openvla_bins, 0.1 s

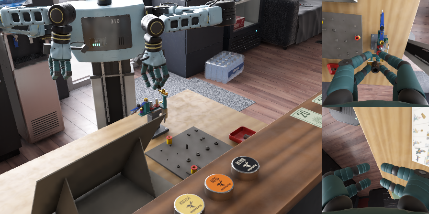R -343 -92 1239, -16 90 41, 40 44 -80, 18, tips 19 -17 109, 19 17 109, -19 17 109, -19 -17 109. L -22 -88 1378, 3 88 48, -72 -31 62, 14, tips 19 15 131, 19 -15 131, -19 -16 132, -19 17 132. Base. Camera 1639, -3 -87 -49

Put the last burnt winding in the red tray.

128 128 128 128 128 128 42 128 128 128 128 128 128 128 128 128 128 128 128 129 126 126 126 126 127 32 128 128 128 128 128 128 128 128 128 128 128 128 128 128 128
